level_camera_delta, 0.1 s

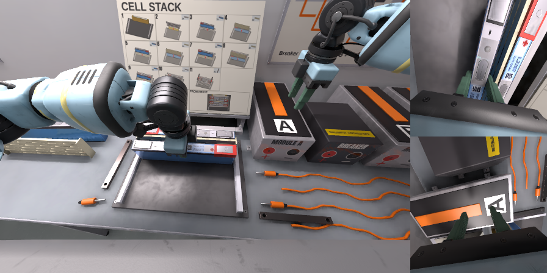R 282 274 381, 0 100 1, -7 1 -100, 50. L -66 372 264, 1 98 20, 7 -20 98, 32. Base. Head 0 50. Camera 461, 0 77 64, 100 0 0

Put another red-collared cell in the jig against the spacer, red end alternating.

R500499499500500500500 L500496506501500500468
